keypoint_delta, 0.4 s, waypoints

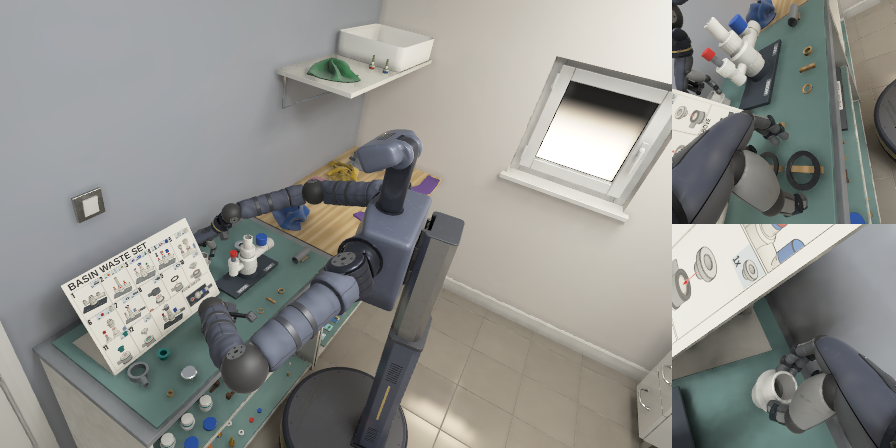R -351 1065 1205, 0 100 0, -99 0 -14, 33, tips 16 23 124, 24 71 125, 6 72 125, -10 40 63, -21 39 57. L -188 1059 870, 0 100 -1, -4 -1 -100, 72, tips 15 -3 124, 24 -90 126, 7 -90 125, -10 -41 65, -22 -39 60. Base. Camera 1131, 8 57 82, 99 -14 0

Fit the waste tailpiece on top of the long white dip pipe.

R500487500486501497516501501t501514497i499491499m500491498r500500495l500500496 L500500500500500504500500495t500500500i500501500m500500500r500500499l500500500 B500500500
